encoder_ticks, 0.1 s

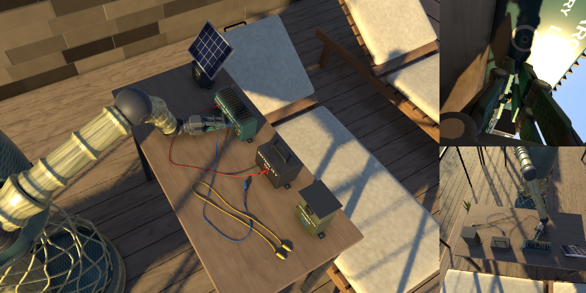R joints 107 -10 22 86 37 79 61, 953 -12 43, 93 -36 -6, 6 0 100, 9. Torso joints 647. Base. Camera 410 -889 1277, 31 50 -81, 86 -51 1
3270,1937,2302,3022,2466,2952,2739,9,647,0,0,2048

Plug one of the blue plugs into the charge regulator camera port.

3267,1936,2304,3014,2470,2947,2733,0,647,0,0,2048
